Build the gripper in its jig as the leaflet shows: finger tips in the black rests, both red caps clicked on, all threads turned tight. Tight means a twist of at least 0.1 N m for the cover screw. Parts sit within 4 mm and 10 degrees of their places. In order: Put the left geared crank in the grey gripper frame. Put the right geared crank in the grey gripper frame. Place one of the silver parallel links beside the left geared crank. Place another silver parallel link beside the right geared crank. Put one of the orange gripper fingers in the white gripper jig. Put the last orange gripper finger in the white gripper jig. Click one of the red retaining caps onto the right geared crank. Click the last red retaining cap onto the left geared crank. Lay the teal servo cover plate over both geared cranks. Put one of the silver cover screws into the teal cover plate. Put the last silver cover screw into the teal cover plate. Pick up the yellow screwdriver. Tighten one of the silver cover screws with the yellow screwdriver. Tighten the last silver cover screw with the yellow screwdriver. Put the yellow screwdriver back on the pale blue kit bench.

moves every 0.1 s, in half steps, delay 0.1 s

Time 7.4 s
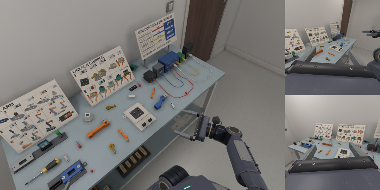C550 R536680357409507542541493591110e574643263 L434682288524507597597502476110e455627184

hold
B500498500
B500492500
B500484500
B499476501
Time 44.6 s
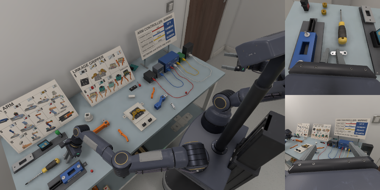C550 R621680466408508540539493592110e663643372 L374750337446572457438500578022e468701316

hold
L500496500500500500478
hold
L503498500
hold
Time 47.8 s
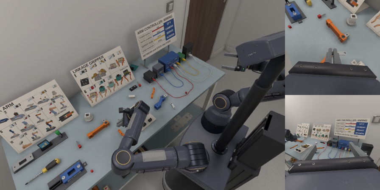C550 R621680466408508540539493592110e663643372 L452735388430571501501500600004e471685312

L595506556500530497500e494506552
L586512550499528499500e500488555
L574518543500522500500e504482557
L550526530500512500500
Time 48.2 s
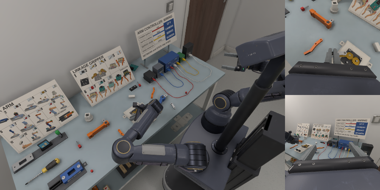C550 R622680466408508540539493592110e663643372 L472736399432572515522500598004e470684323

L529534516
L511524506
hold
L501498499
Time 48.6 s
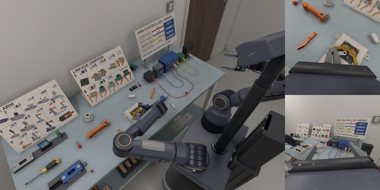C550 R622680466408508540539493592110e663643372 L477742402433572517525500597004e470685331

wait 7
L499500499
hold
hold
hold
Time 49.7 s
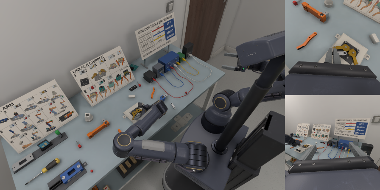C550 R622680466408508540539493592110e663643372 L477742402433572517525500597004e470685331

L501500499
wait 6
L502500496
L502502493
L500504494
L500506497
L501506499
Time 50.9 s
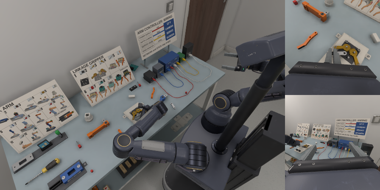C550 R622680466408508540539493592110e663643372 L477742401433572517525500597004e470685330

L501506499
L501508499
L500510500
L501514501
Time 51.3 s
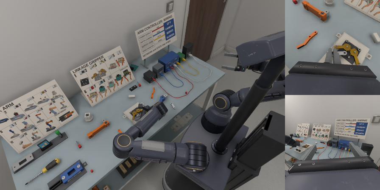C550 R622680466408507540539493592110e663643372 L477743401432571518525500597004e470686331

L501516501499500499500
L501516501
L501516501
hold
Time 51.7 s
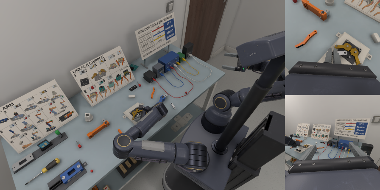C550 R622680466408507540539493592110e663643372 L477745401432571518524498597005e470687331

L501512501
hold
hold
L500498500500500500516
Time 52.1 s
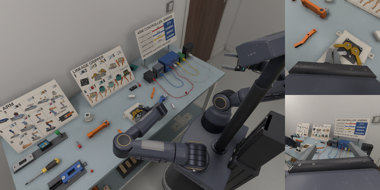C550 R622680466408508540539493592110e663643372 L477747402433572517525500597004e470688332

hold
hold
L500500497
hold
hold
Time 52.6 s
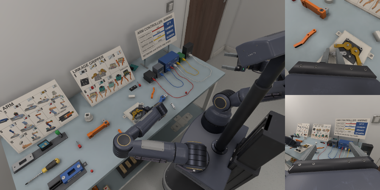C550 R622680466408508540539493592110e663643372 L477747402433572517525500597020e470688332

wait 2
L501488499
L504478502500502500500
L517468506500512500500
L534462512500526500517
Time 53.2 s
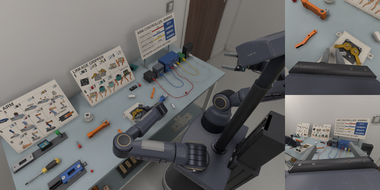C550 R622680466408508540539493592110e663643372 L477745402433572517525500597020e470686331

L552468520499542499500e502484482
L567482527500556497500
L576490530500564497500
L578492530499564499500
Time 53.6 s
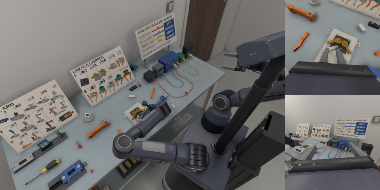C550 R622680466408507540539493592110e663643372 L487739406441573535551500586033e471683328

L580498529499564499500e498508483
L583500529499566499500e495514483
L583500526499566499500e496514484
L586500526499566499500e496510490
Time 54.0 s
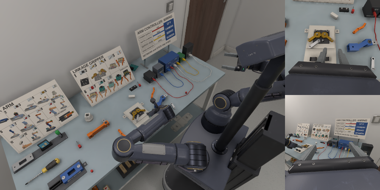C550 R622680466408507540539493592110e663643372 L504738412463574557584501554037e470683325

L584500525497566497500e497508494
L583500523497566497500e498512504
L584500522499568499500e498510510
L583502521499564499500e499508523
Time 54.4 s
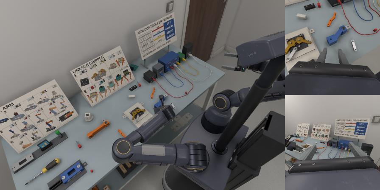C550 R622680466408507540539493592110e663643372 L522738417494575565600500509037e470685324

L577502518497560500500e499508531
L569502515497552500500
L552506511500538500500
L541510508500526500500
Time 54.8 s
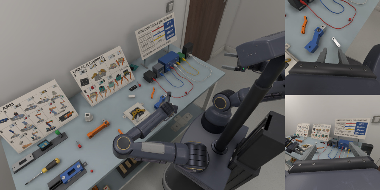C550 R622680466408508540539493592110e663643372 L537739421521576561594500467037e470686330

L523508503500514500500
L508502500
hold
hold
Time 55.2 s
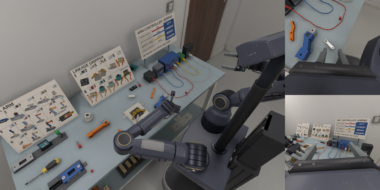C550 R622680466408508540539493592110e663643372 L543740422529576558589500455037e470688335

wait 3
L507514507500500500485
L512530519
L516538526499498499500
L515536524e505532543
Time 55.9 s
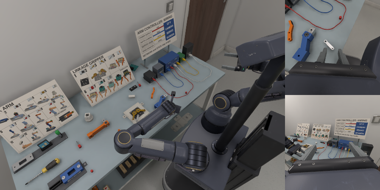C550 R622680466408507540539493592110e663643372 L544743424528576558590500455037e470690338

L514530520e505526534
L508522514e502522523
L504512507
hold
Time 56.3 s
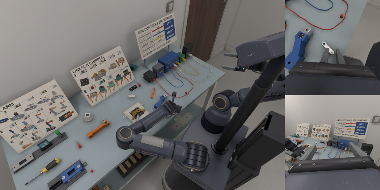C550 R622680466408508540539493592110e663643372 L547750429529577558590499456022e471695345

hold
hold
L501498499500500500478
hold
hold
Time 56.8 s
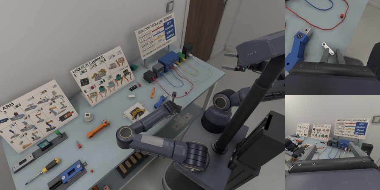C550 R622680466408507540539493592110e663643373 L547750429529577558590499456022e471696345

hold
hold
hold
hold
hold
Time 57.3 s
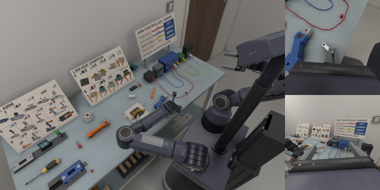C550 R622680466408508540539493592110e663643373 L547750429528577558590500456004e471696345

L499490499
L499476499500498500500
L496460498500492500500
L490450498500484500500
L476452495501474501500e505464487
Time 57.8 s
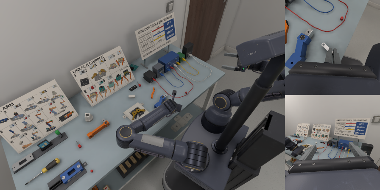C550 R622680466408508540539493592110e663643373 L546746429527577558591499459004e471692345

L462458492501466501500e503466480
L448470489500462500500e501474475
L441476487500460500500e499478473
L440486486500460500500
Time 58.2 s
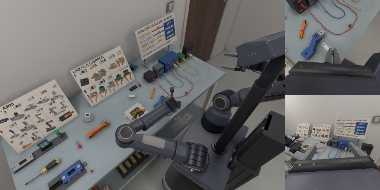C550 R622680466408507540539493592110e663643372 L539737428513577563598500480004e472685341

L440490486500462500500
L437494486500462500500
L438496484500462500500
L437498483500460500500
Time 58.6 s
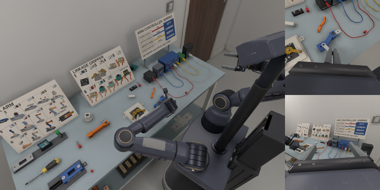C550 R622680466408507540539493592110e663643373 L526735425495577564600499508004e472681335

L440500483500460503500e500492489
L440502483500460503500e499498493
L438502481500460500500
L438502481500460500500
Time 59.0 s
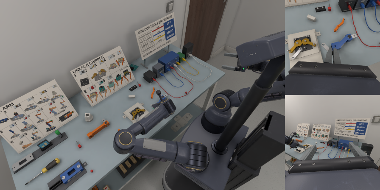C550 R622680466408507540539493592110e663643372 L513735422477576560593500536004e472680332

L440506483500462500500
L444510484500466500500
L449516485500472500500
L464524488501484501500
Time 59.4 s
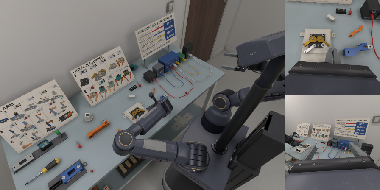C550 R622680466408507540539493592110e663643373 L500736418462577552580499560004e472678330

L476530492e493524493
L487520495e496522496
hold
L501500499
